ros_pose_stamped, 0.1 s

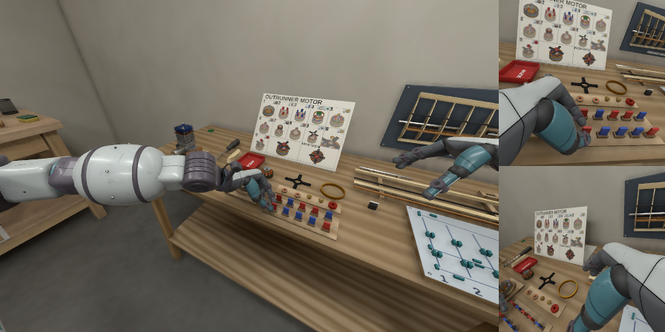R 773 -146 177, -18 65 -74, 97 26 -1, 119, tips 21 -14 152, 30 130 154, 6 130 155. L 655 184 30, 9 -65 -75, -99 -17 2, 3, tips 21 -41 153, 24 -75 155, 8 -54 93. Base. Head 29 32. Camera 253 43 437, 74 40 -54, 48 -88 0
right_pose: {position: {x: 0.7731, y: -0.1465, z: 0.1772}, orientation: {x: -0.570, y: -0.737, z: -0.217, w: 0.290}}
right_gripper: {position: 0.1190}
right_thumb: {thumb_x: 0.0213, thumb_y: -0.0136, thumb_z: 0.1519}
right_index: {index_x: 0.0299, index_y: 0.1296, index_z: 0.1536}
right_middle: {middle_x: 0.0058, middle_y: 0.1303, middle_z: 0.1545}
left_pose: {position: {x: 0.6550, y: 0.1844, z: 0.0300}, orientation: {x: 0.717, y: -0.601, z: 0.264, w: 0.236}}
left_gripper: {position: 0.0033}
left_thumb: {thumb_x: 0.0214, thumb_y: -0.0407, thumb_z: 0.1533}
left_index: {index_x: 0.0241, index_y: -0.0746, index_z: 0.1553}
left_middle: {middle_x: 0.0082, middle_y: -0.0542, middle_z: 0.0933}
base: {forward: 0.0000, left: 0.0000, turn_left: 0.000}
head: {pan: 0.498, tilt: 0.567}

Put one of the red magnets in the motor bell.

right_pose: {position: {x: 0.7731, y: -0.1464, z: 0.1772}, orientation: {x: -0.570, y: -0.737, z: -0.217, w: 0.290}}
right_thumb: {thumb_x: 0.0212, thumb_y: -0.0135, thumb_z: 0.1519}
right_index: {index_x: 0.0300, index_y: 0.1295, index_z: 0.1536}
right_middle: {middle_x: 0.0057, middle_y: 0.1302, middle_z: 0.1545}
left_pose: {position: {x: 0.6554, y: 0.1835, z: 0.0309}, orientation: {x: 0.717, y: -0.601, z: 0.264, w: 0.236}}
left_gripper: {position: 0.0000}
left_thumb: {thumb_x: 0.0214, thumb_y: -0.0468, thumb_z: 0.1533}
left_index: {index_x: 0.0241, index_y: -0.0686, index_z: 0.1553}
left_middle: {middle_x: 0.0088, middle_y: -0.0541, middle_z: 0.0935}
base: {forward: 0.0000, left: 0.0001, turn_left: 0.000}
head: {pan: 0.496, tilt: 0.567}
